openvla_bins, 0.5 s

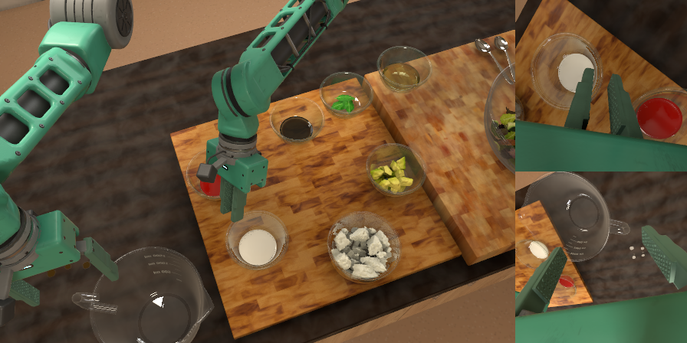R -258 155 649, 16 55 82, -95 30 -2, 104. L -48 83 854, -9 86 50, -66 -43 62, 20. Camera 862, -3 -50 -87

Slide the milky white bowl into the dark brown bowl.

128 128 128 128 128 128 255 132 138 140 128 128 128 49
